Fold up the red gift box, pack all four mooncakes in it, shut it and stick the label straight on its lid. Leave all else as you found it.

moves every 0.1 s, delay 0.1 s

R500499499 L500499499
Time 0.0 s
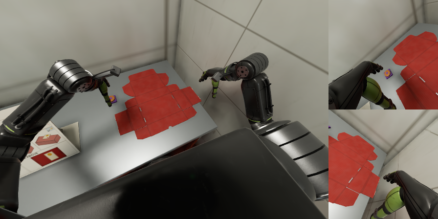C559 R556605344500600500464500593096t515488623i521606624m504606625r487607622l472604602e599607278 L438598328500600499535499406096t515512623i521394624m504394625r487393622l472396602e390579261 E479559

E508498
E530494
L499499498 E561489
E593483
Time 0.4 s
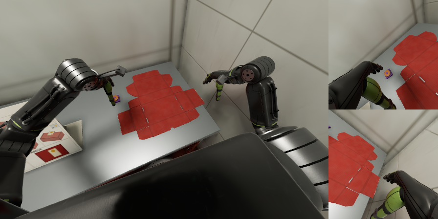C558 R569606337500600500474500597096t515488623i521606624m504606625r487607622l472604602e604608267 L449599334500600499524499403096t515512623i521394624m504394625r487393622l472396602e394579273 E485558

E620478
E639474
E647473
E643473
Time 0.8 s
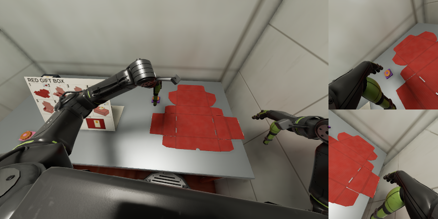C552 R615608283500600500530500595096t515488623i521606624m504606625r487607622l472604602e607610205 L512601344499600499469499405096t515512623i521394624m504394625r487393622l472396602e433581323 E518552

E627476
E602481
L499499500 E568488
hold
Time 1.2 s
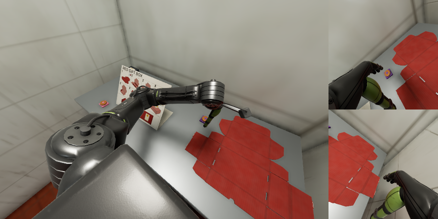C547 R627610223500600500571500570096t515488623i521606624m504606625r487607622l472604602e583612157 L564603325499600500428499431096t515512623i521394624m504394625r487393622l472396602e485583342 E546546

hold
hold
hold
hold
hold
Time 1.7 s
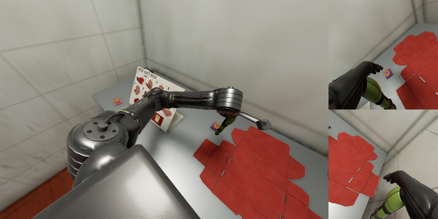C546 R627610216500600500575500566096t515488623i521606624m504606625r487607622l472604602e579612153 L569603322499600500424499435096t515512623i521394624m504394625r487393622l472396602e491583343 E549546

hold
E492501
E470504
E437510
E405515
E382519
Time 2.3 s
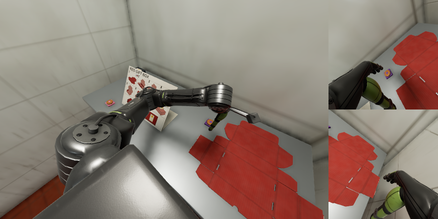C548 R627609237500600500563500578096t515488623i521606624m504606625r487607622l472604602e590611167 L553602332499600500436499423096t515512623i521394624m504394625r487393622l472396602e472583340 E539547

E373520
E381519
E403516
E438510
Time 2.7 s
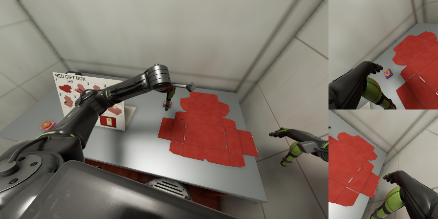C553 R606608300500600500515500599096t515488623i521606624m504606625r487607622l472604602e609610221 L494600345499600499483499401096t515512623i521394624m504394625r487393622l472396602e420581311 E509552

hold
hold
hold
hold
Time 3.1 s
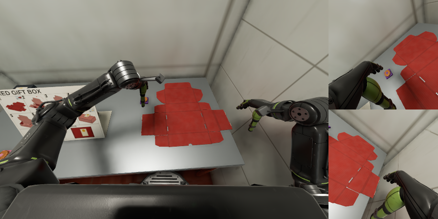C554 R593607316500600500500500600096t515488623i521606624m504606625r487607622l472604602e609609239 L476600343499600499499499400096t515512623i521394624m504394625r487393622l472396602e408580298 E500554

hold
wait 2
B493501502
B479503507
B464504513
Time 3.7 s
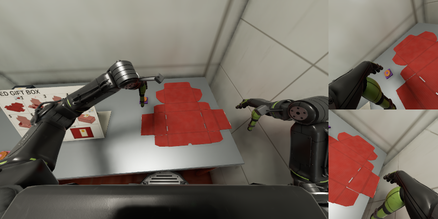C555 R593607315500600499500501600096t515488623i521606624m504606625r487607622l472604602e609609235 L476600342499600499499499400096t515512623i521394624m504394625r487393622l472396602e407580294 E500554

B453505517
R498496493 B449506519
B452506518
B461505514
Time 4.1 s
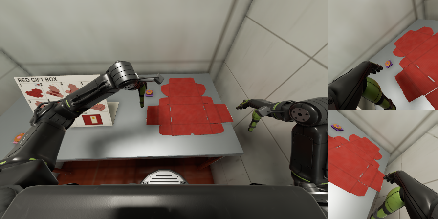C554 R593606315500600500500500600096t515488623i521606624m504606625r487607622l472604602e609609238 L476599342500600500499500400096t515512623i521394624m504394625r487393622l472396602e407580296 E500554

B476503508
B491501503
B500501501
B502503500
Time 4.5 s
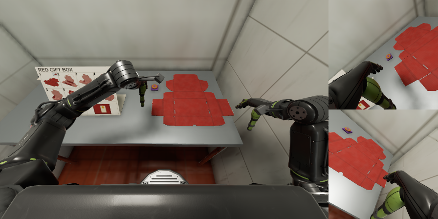C554 R593607317500600500500500600096t515488623i521606624m504606625r487607622l472604602e610609241 L476600344500600500499500400096t515512623i521394624m504394625r487393622l472396602e408580300 E500554

hold
hold
hold
hold
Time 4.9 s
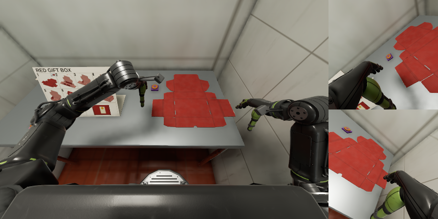C554 R593607316500600500500500600096t515488623i521606624m504606625r487607622l472604602e610609238 L476600342500600499499499400096t515512623i521394624m504394625r487393622l472396602e409580297 E500554

hold
hold
hold
hold
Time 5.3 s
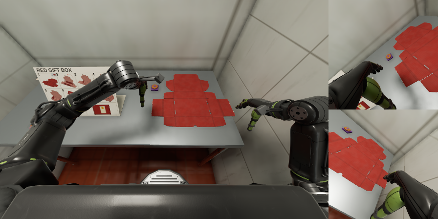C554 R593607316500600500500500600096t515488623i521606624m504606625r487607622l472604602e609609239 L476600343499600499499499400096t515512623i521394624m504394625r487393622l472396602e408580298 E500554

hold
hold
hold
Rr500499500
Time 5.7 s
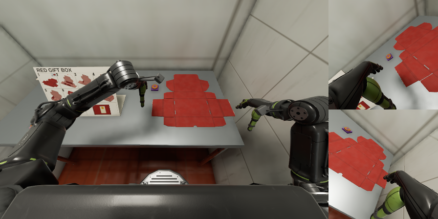C554 R593607316500600500500500600096t515488623i521606624m504606625r487607622l472604602e609609239 L476600343499600499499499400096t515512623i521394624m504394625r487393622l472396602e408580298 E500554

Ri501500500m501500500r500480501l501492504
Ri502500500m502500500r501448487l503463506
Ri502500500r502438457l507439486
Rr502460447l506448460
Rl504475456
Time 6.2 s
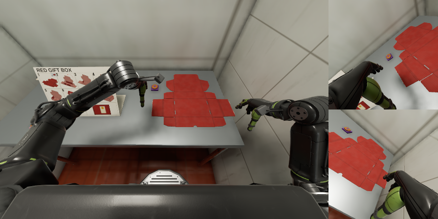C554 R593607316500600500500500600096t515488623i523605624m506606625r489544593l477550599e609609239 L476600343499600499499499400096t515512623i521394624m504394625r487393622l472396602e408580298 E500554

Rr501499488l500497472
Rr500500498l500500492
Rt512505501i499509496m498492500r500497495l502498496
Rt517511501i500509496m498485501r500499493l501500494
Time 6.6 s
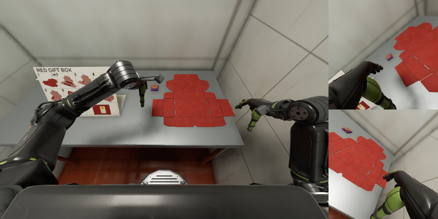C554 R593607316500600500500500600096t516488623i523606624m506606625r490540569l479538562e609609239 L476600343499600499499499400096t515512623i521394624m504394625r487393622l472396602e408580298 E500554

Rt514524503m498485501r500500493l500500494
Rt505532503i501508496m498490502r500500494l500500495
Rt503536499i501508496m500486499r500499496
Rt501536494i501507496m501486498
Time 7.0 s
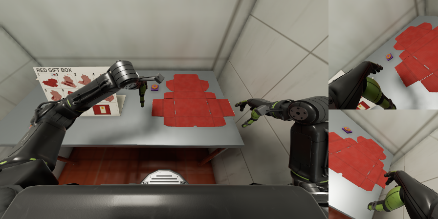C554 R593607316500600500500500600072t531516627i523618619m503589627r490538560l479538555e609609239 L476600343499600499499499400096t515512623i521394624m504394625r487393622l472396602e408580298 E500554

Rt500534490i501505497m501486498
Rt499532485i501505497m501487497
Rt500529481i501505496m501487496
Rt500525478i500505496m500487495
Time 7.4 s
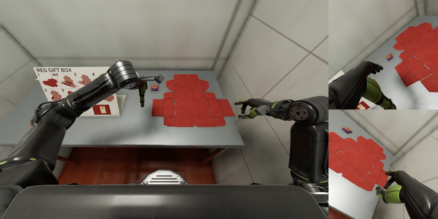C554 R593607316500600500500500600022t532560614i525625615m504570623r490538559l479537554e609609239 L476600343499600499499499400096t515512623i521394624m504394625r487393622l472396602e408580298 E500554

Rt500517480i500505496m500488494
Rt500511484m500488494
Ri501505496m500489493
Ri501505496m500489493
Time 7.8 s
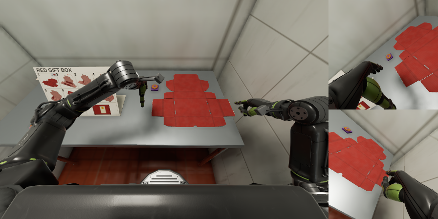C554 R593607316500600500500500600000t532582590i524626613m505554616r490538559l479538554e609609239 L476600343499600499499499400096t515512623i521394624m504394625r487393622l472396602e408580298 E500554

Ri501505496m501490492
R499498499i500505496m501491492
R498498498i500505496m502491491
R498498498i500505496m500492491
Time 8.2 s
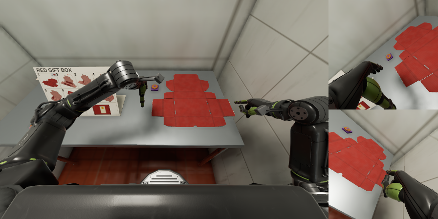C554 R593607316500600500500500600000t532584588i525629611m505541606r490538559l479538554e609609239 L476600343499600499499499400096t515512623i521394624m504394625r487393622l472396602e408580298 E500554

Ri501505496m500493491
Ri501505496m499493490
Ri501505496m500494490
Ri500505496m500495490 Lt505497501i500497499m500499500
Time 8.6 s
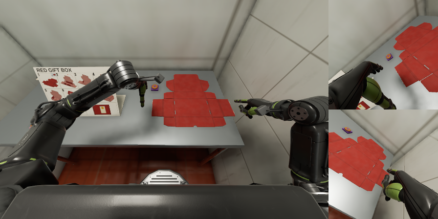C554 R593607316500600500500500600000t532584588i526635607m505531593r490538559l479538554e609609239 L476600343499600499499499400096t515512623i521394624m504394625r487393622l472396602e408580298 E500554

Ri500504495m500497492 Lt534476501i501487494m500492499r500497499
Ri500504495m500499494 Lt557446489i503478488m500478495r499488496l498496497
Ri501504495m500501495 Lt552421468i505469477m500465486r497476488l494493495
Rm500501496 Lt513414454i504475480m500469484r496473484l491487489
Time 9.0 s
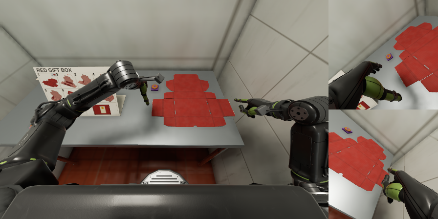C554 R593607316500600500500500600000t532584588i526638604m505528583r490538559l479538554e609609239 L476600343499600499499499400084t564476619i523378616m504377622r487385619l471395602e408580298 E500554

Ri501504495m500501496 Lt484436462m501481487l491485486
Ri500504495m500502496 Lt478466479i501494494m501490491r498490492l494489489
Ri500504495m500502496 Lt488487492i501497496m500493493r499492492
Ri500504495m500502497 Lt494496498i501497496r499494493l498496496
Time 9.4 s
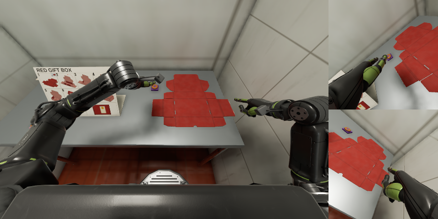C554 R593607316500600500500500600000t532584588i526639602m505530577r490538559l479538554e609609239 L476600343499600499499499400030t560399575i526358600m505350605r483360603l462382591e408580298 E500554

Rm500502497 L500499500t497499501l498495494
Rm500502497 L502499504t498499500i500499499
Rm500502497 L505499511500502500500e511507503
Rm500502497 L508499519499503500500e519514504
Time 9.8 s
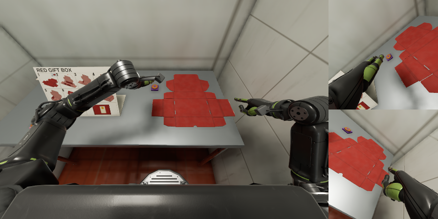C554 R593607316500600500500500600000t532584588i526640601m505532573r490538559l479538554e610609239 L477600344499600499499499400030t556396575i527356596m504347602r482355597l460379588e410581299 E500554

Rm500502497 L511502525498503500500l500498497e527516506
Rm500502497 L512506528497503501500e533518505
Rm500503497 L513512528496504501500e538520503
Rm500503497 L513519524494505501500e540521501
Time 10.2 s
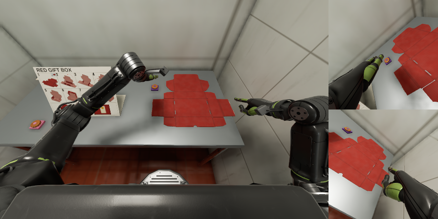C554 R593607316500600500500500600000t532584588i526640601m505535569r490538559l479538554e609609239 L482602356499600495493495400029t556396574i527356597m504347602r482355597l461379588e425589301 E500554

Rm500503497 L513526519491506501500e541521498
Rm500503497 L513531513490507502500e541518496
L513533506490507502500e537515494
L512532500490507501500e532513493
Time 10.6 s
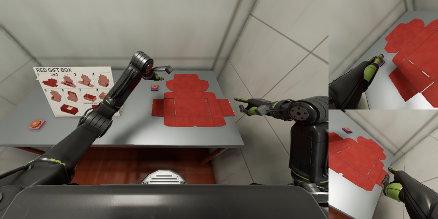C554 R593607316500600500500500600000t532584588i526640601m505539565r490538559l479538554e609609239 L488614363495598481484480403029t556396574i527356597m504347602r482355597l461379588e442597299 E500554

L510527496492506500500e525510493
L507519495495504500500e517506495
L503509497498502501500e509502498
hold
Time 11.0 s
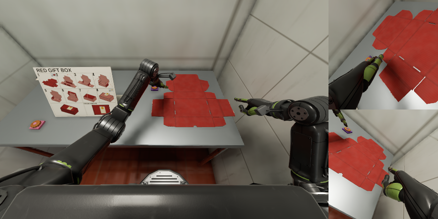C554 R593607315500600500500500600000t532584588i526640601m505540564r490538559l479538554e609609239 L492625362493595470477469408029t556396574i527356597m504347602r482355597l461379588e449600297 E500554

L499498499500500500500
hold
L499499499
hold
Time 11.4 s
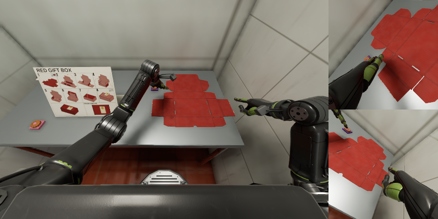C554 R593607316500600500500500600000t532584588i526640601m505540564r490538559l479538554e609609239 L492625362492595470477469408029t556396574i527356597m504347602r482355597l461379588e450599297 E500554

hold
L498498498
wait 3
L499499499
R501499501
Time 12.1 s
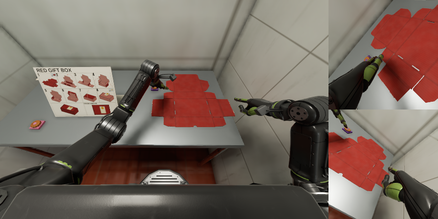C554 R593607316500600500500500600000t532584588i526641601m505540564r490538559l479538554e609609239 L492624362492595470477469408029t556396574i527356597m504347602r482355597l461379588e449600297 E500554

R504500506
R506502511499500501500e498501510
R509504515498501501500e495503515
R511505519498501501500e495502518
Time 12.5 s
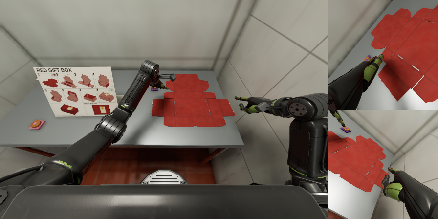C554 R596608320499600498500502600000t532584588i526641601m505540564r490538559l479538554e608609243 L492624362492595470477469408029t556396574i527356597m504347602r482355597l461379588e449600297 E500554

R513507523498500501500e495501520
R513509527498500501500e494500523
R513510529497500501500e493499526
R513510530496499501500e493497529
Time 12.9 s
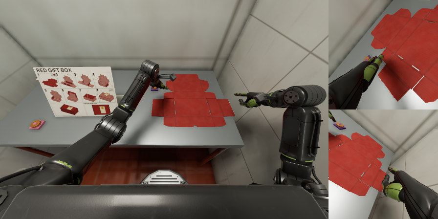C554 R602612332497600493500507600000t532584588i526641601m505540564r490538559l479538554e606609253 L492624362492595470477469408029t556396574i527356597m504347602r482355597l461379588e449600297 E500554

R512511531496498501500e492495530
R511512531495497500500e491493531
R509512531495496499500e491490532
R506512530495495499500e491488532
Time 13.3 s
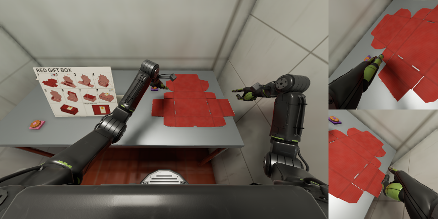C554 R607618346496599485495515599000t532584588i526641601m505540564r490538559l479538554e602606267 L492624361492595470477469408029t556396574i527356597m504347602r482355597l461379588e449600297 E500554

R504510528494495499500e491486531
R503508525494495498500e492484530
R501507523494494498500e492483528
R500505520495494497500e492483526
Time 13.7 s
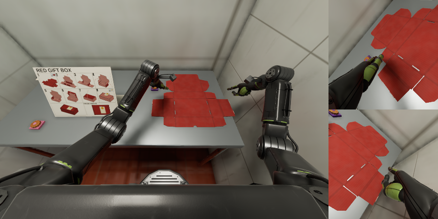C554 R609623357500597474487526596000t532584588i526641600m505540564r490538559l479538554e599599280 L492624361492595470477469408029t556396574i527356597m504347602r482355597l461379588e449600296 E500554

R500503516495494497500e492483523
R500501513495495497500e493483520
R500500510496495498500e494484517
R499499507497496498500
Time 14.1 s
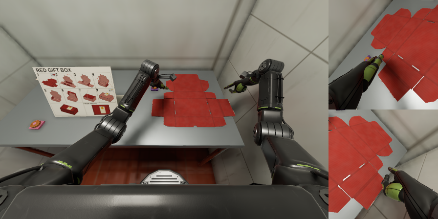C554 R610624364506594467480534592000t532584588i526641600m505540564r490538559l479538554e596591289 L492624361492595470477469408029t556396574i527356597m504347602r482355597l461379588e449600296 E500554

R499498505497497498500
R499498503498497498500
R499498501
hold
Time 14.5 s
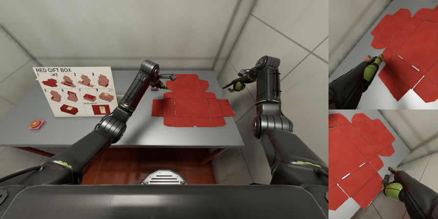C554 R610624365509593464477538590000t532584588i526641600m505540564r490538559l479538554e595588292 L492624361492595470477469408029t556396574i527356597m504347602r482355597l461379588e449600296 E500554

hold
R501517499 L498518499e490502499
R502536498 L497537499e481504497
R501542497 L496543499500500499500e486507493
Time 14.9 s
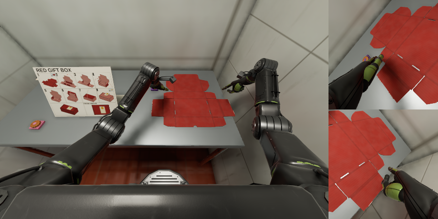C554 R611632365509593464478538590000t532584588i526641600m505540564r490538559l479538554e594590291 L492632361492595470477469408029t556396574i527356597m504347602r482355597l461379588e445601296 E500554

R501537498 L497538499e495509491
R500530497 L499531497
R499520495 L500523496
R497512492 L502514493
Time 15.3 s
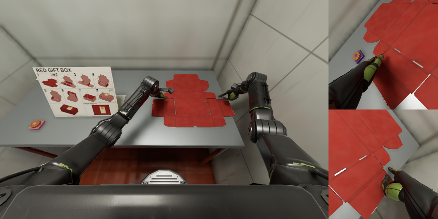C554 R611646365509593464477537590000t532584588i526641600m505540564r490538559l479538554e593594289 L491647361493595470477469408030t556396574i527356597m504346601r482355597l461379588e444605292 E500554

R495507490i501504495 L504509490m501500500
R494505489i503504495 L504507489499500500500m502502502
R495503491i506504495 L503504490i500501501m504505506
R497502494i508502497 L501503493i501501501m505506507
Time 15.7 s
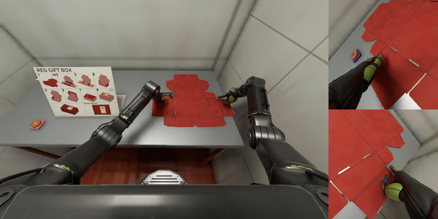C554 R610648362509593465478536591000t532584588i526648592m505540564r490538559l479538554e594598285 L493649358494596473477472407032t556396574i526355596m501342596r482355597l461379588e444607290 E500554

Ri508499501 Lm505505506
Ri506495506 Lm505507509
Ri502491511 Li501501500m505508510
Ri498491512 Lm505509511 B499500500
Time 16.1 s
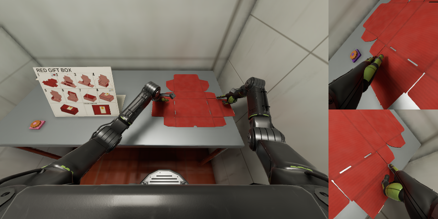C554 R610648362509593466478536591000t532584588i531647592m505540564r490538559l479538554e594599285 L493649358494596473477472407032t556396574i527356596m503342596r482355597l461379588e444608290 E500554

R498500497i494491511 Li501502501m506508509 B490500500
Ri490491511 Li500502502m506509510 B475499500
Ri490491511 Lr500500501 B461499499
R501500488497500499500i493490511 Li500503504r500501501 B453499499
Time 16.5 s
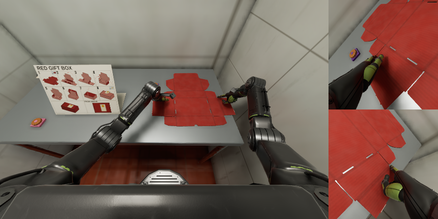C555 R609648360508594466477535591000t532584588i522645595m505540564r490538559l479538554e594599281 L494649356494596473477473407031t556396574i527357596m507342596r482354596l461379588e443608287 E500554

Ri500492509 Li500501502m501510512 B454499499
Ri508497504 Lm500510511r500501501 B463499500
Ri511504496 Li500499499m499510511 B478500500
Ri511504496 Lm499510511r500499500
